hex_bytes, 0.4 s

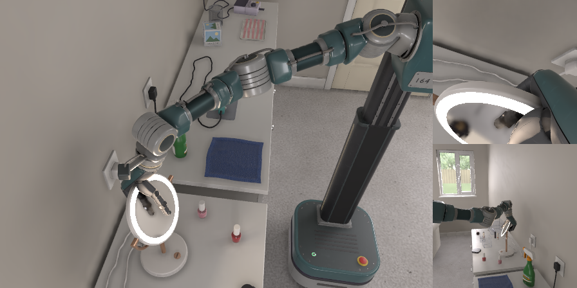R -162 709 469, 31 89 -32, -86 41 30, 34, tips 15 -6 124, 20 43 118, 5 43 117, -12 43 113, -24 48 105. Camera 932, 0 71 70, 100 0 0

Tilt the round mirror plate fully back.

7EF84B8368B37FB8169CB80080080080182A81D7FE8448247FE85A82F800800800
